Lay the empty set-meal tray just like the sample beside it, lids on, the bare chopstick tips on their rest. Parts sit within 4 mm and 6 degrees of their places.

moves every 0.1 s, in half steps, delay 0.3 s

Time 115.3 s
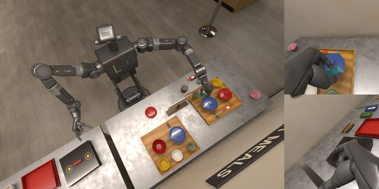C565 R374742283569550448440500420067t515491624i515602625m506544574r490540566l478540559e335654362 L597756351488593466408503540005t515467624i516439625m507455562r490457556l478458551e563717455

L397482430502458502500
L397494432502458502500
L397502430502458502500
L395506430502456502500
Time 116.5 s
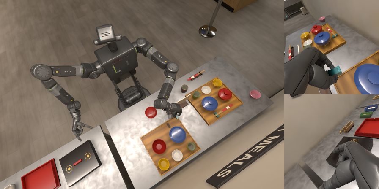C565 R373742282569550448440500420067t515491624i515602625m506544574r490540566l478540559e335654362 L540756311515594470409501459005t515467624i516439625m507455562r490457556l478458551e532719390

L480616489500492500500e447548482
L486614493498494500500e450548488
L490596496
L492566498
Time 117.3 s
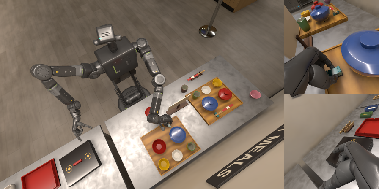C565 R374742283569550449440500420067t515491624i515602625m506544574r490540566l478540559e335654362 L531793305518594472415500447005t515467624i516439625m507455562r490457556l478458551e511735381

hold
hold
hold
L502496504t500489497i501512496
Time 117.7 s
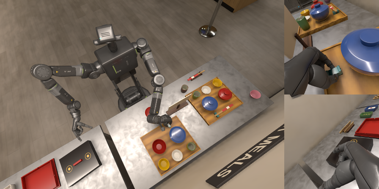C565 R374742283569550449440500420067t515491624i515602625m506544574r490540566l478540559e335654362 L531793305518594472415500447005t516467624i516439626m507455562r490457556l478458551e511735381

hold
L502498504
hold
hold
L500498502502502496500
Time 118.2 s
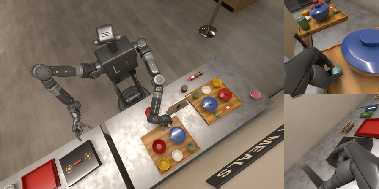C565 R374742283569550449440500420067t515491624i515602625m506544574r490540566l478540559e335654362 L531793305518594472415500447005t516467624i515439626m507455562r490457556l478458551e512735382

L500498502502504492500
L500498502504506490500
L500500502504506490500
L500504502
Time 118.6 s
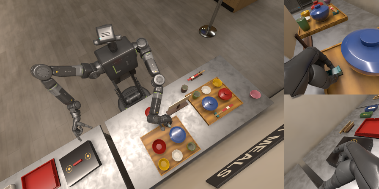C565 R374742283569550449440500420067t515491624i515602625m506544574r490540566l478540559e335654362 L531793305520594473414504449005t516467624i515439626m507455562r490457556l478458551e511735381

L500510504
L502512504
L500510502
L500506502
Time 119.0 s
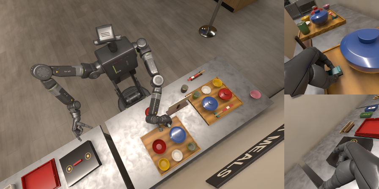C565 R374742283569550449440500420067t515491624i515602625m506544574r490540566l478540559e335654362 L531794305523594474413508451005t516467624i515439626m507455562r490457556l478458551e509736381

hold
hold
hold
L502496502
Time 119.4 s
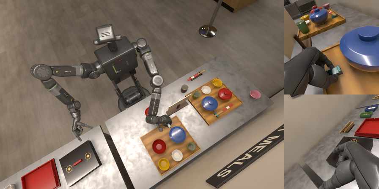C565 R374742283569550449440500420067t515491624i515602625m506544574r490540566l478540559e335654362 L531796305523594474413508451005t516467624i515439626m507455562r490457556l478458551e509737381

L502488502
L502482502
L500482502
L500488504
hold
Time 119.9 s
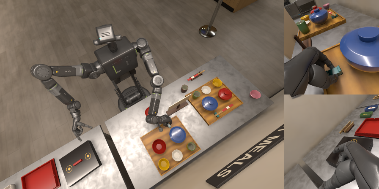C565 R374742283569550449440500420067t515491624i515602625m506544574r490540566l478540559e335654362 L531794305523594474413508451005t516467625i515439626m507455562r490457556l478458551e510736381

hold
hold
L502498502498502504500
L502500502496502506500
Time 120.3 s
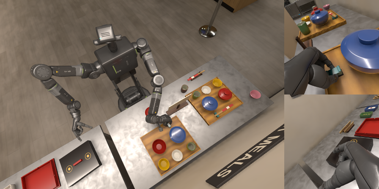C565 R374742283569550449440500420067t515491624i515602625m506544574r490540566l478540559e335654362 L531793305523594474413508451005t516467625i515439626m507455562r490457556l478458551e510736381

L504500502494502510500
L502502500494502510500
L504504502
L500510502
L500512502498500500500t500489496
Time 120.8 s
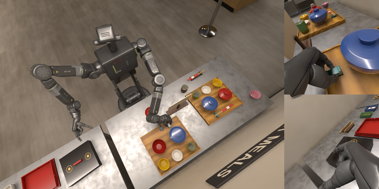C565 R374742283569550449440500420067t515491624i515602625m506544574r490540566l478540559e335654362 L531793305519594471412502452005t516467625i515439626m507455562r490457556l478458551e514736383

L500512502
hold
hold
hold
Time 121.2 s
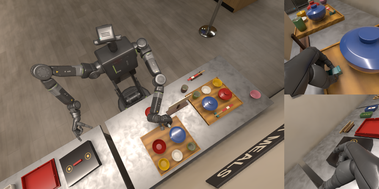C565 R374742283569550449440500420067t515491624i515602625m506544574r490540566l478540559e335654362 L531795305517594470412500452005t516467624i515439626m507455562r490457556l478458551e514737383

Lt500494498i501506498
Lt500499500i500500501
L500500502t500501500i500499500
Lt500501500i500499500
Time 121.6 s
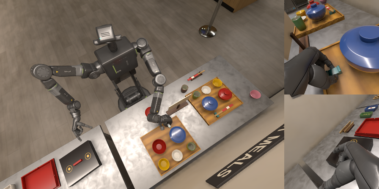C565 R374742283569550449440500420067t515491624i515602625m506544574r490540566l478540559e335654362 L531796305517594469412500452005t515467624i515439625m507455562r490457556l478458551e514738383

Lt500502500i500498499
Lt500503500i500497500
Lt500509500i500490500m500501504r500502504l500502502
Lt499511500i499492500l501502503
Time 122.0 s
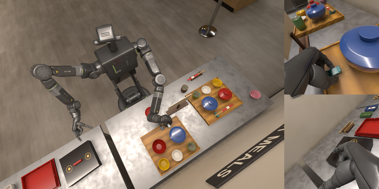C565 R374742283569550449440500420067t515491624i515602625m506544574r490540566l478540559e335654362 L531796305517594469412500452008t516469624i515437626m507455562r490457556l478458551e514738383

Lt499511500i499493500m500500506r500502507l501502505
Li499496500m500500506l500500504
L502486502i500497500m499500506r500500504l500500502
L504462502m499500505r500500502l500500502e516478501
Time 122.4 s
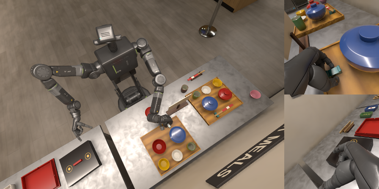C565 R374742283569550449440500420067t515491624i515602625m506544574r490540566l478540559e335654362 L531796305517594469412500452020t515477624i515429625m507456566r490459559l479460554e514738383

L510428504500502500500t500498500i500502500m500500503r500500503l501501503
L516400507502504500500t501492499i501508499m500501500r500500501l501500501
L524388509502506502500t500499500i500501500m500500501r500500501l500500501
L533386513502508502500t500496500i500504500m499500500
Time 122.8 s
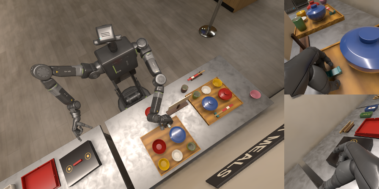C565 R374742283569550449440500420067t515491624i515602625m506544574r490540566l478540559e335654362 L531792304517594469412500452026t515482624i515426625m506456573r490459564l478461558e517734384

L551398520502512502500t500500501i500498501m500500501l500500501e559448524
L573412525504516500500t500498500i500503500e567448537
L593442534506522500500t500501500i500499500
L607470538506526502500
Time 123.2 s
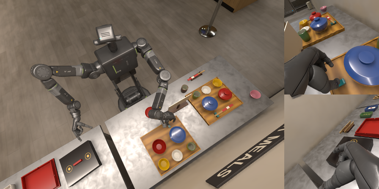C565 R374742283569550449440500420067t515491624i515602625m506544574r490540566l478540559e335654362 L536771306515594470410500456019t515478624i515430625m506457574r490460566l478461559e527725387

L612492545506528502500t500501500
L614498547506530500500
L610502550506530500500e563492579
L606502552506530500500
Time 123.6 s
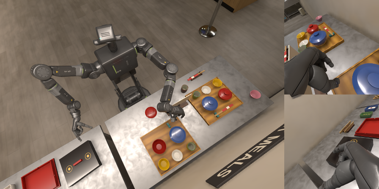C565 R374742283569550449440500420067t515491624i515602625m506544574r490540566l478540559e335654362 L554761313509595472404500471020t515478624i515429626m506457574r490460566l479461560e542720399

L606502560506532500500
L604502564508534500500
L599502572508534498500
L591502576508534498500e535492587
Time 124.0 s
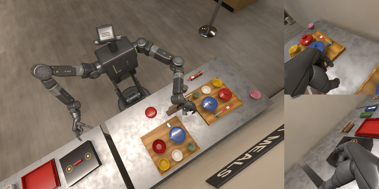C565 R374742283569550449440500420067t515491624i515602625m506544574r490540566l478540559e335655363 L575762322503597475400501491020t515478624i515429626m506457574r490460566l479461560e553719414

L585502583506534498500e532488591
L578502591506536498500
L568504599508536496500
L558504604508536496500
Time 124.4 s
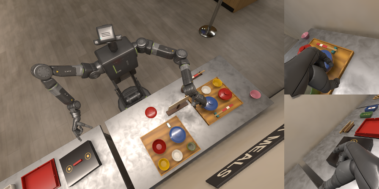C565 R374742283569550449440500420067t515491624i515602625m506544574r490540566l478540559e335654362 L596762339498598480402501518020t515478624i515429626m506457574r490460566l479461560e560718431

L546510608508534496500
L538518610506534496500
L528526611506534496500
L520530613506532496500
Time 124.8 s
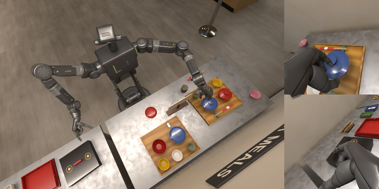C565 R374742283569550449440500420067t515491624i515602625m506544574r490540566l478540559e335655363 L607763356496599486408502538020t515478624i515429626m506457574r490460566l479461560e563717451

L512534611506532496500
L508538610506530496500
L502540610504530496500
L498538610504528496500
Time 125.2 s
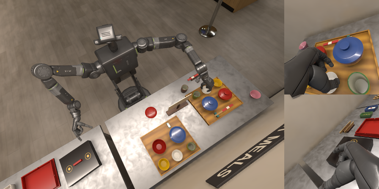C565 R374742283569550448440500420067t515491624i515602625m506544574r490540566l478540559e335655363 L612769378496599491418502558020t515478624i515429626m506457574r490460566l479461560e561716471

L494536610504528494500
L492536610504528494500
L490542606504526496500
L490552602504526496500
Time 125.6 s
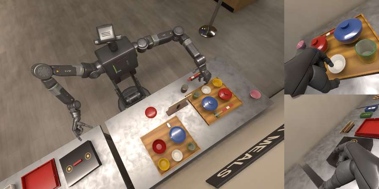C565 R374742283569550448440500420067t515491624i515602625m506544574r490540566l478540559e335655363 L612778403498600495433503574020t515478624i515429626m506457574r490460566l479461560e556712488

L493554582502520496500
L496550560502516496500
L497536534
L498516512
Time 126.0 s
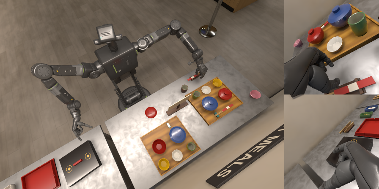C565 R374741283569550448440500420067t515491624i515602625m506544574r490540566l478540559e335655363 L610786421501600497445503584020t515478624i515429626m506457574r490460566l479461560e551707497

hold
hold
hold
hold
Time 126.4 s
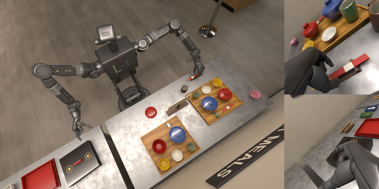C565 R374741283569550448440500420067t515491624i515602625m506544574r490540566l478540559e335655363 L610792428502600497450503586020t515478624i515429626m506457574r490460566l479461560e550707498

hold
L498500494
L498500492
L498500492500502500500
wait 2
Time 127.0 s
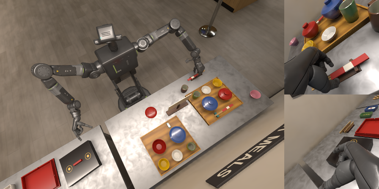C565 R374741283569550448440500420067t515491624i515602625m506544574r490540566l478540559e335655363 L609792427502600497450503586020t515478624i515429626m506457574r490460566l479461560e550707498

L500502500i500501500
L500512500t500498500i500503499
L500522498t500492499i500509498m500500498r500500499l500500499
L500526498t500498500i500502500m500499500r500501500l501500500
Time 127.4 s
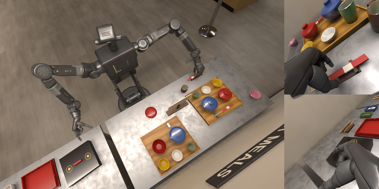C565 R374741283569550448440500420067t515491624i515602625m506544574r490540566l478540559e335655363 L609792427502600497450503587020t515478624i515429626m506457574r490460566l479461560e550707498

L498522498502500502500i500497501r500500501
L500514498t500503501m500500501r500500501l500500501
hold
Lt500501500
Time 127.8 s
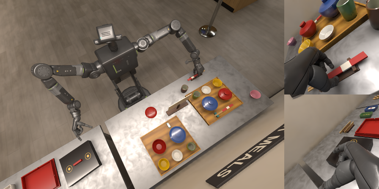C565 R374741283569550448440500420067t515491624i515602625m506544574r490540566l478540559e335655363 L609797427501600498450503587016t515475624i516431625m506456574r490460566l479461559e551709496

Li499500500
hold
Lt500493500i500506500
Lt500488500i501511500
Lt500496499i500505499r500500499l500500499
Lt499500500i500503500
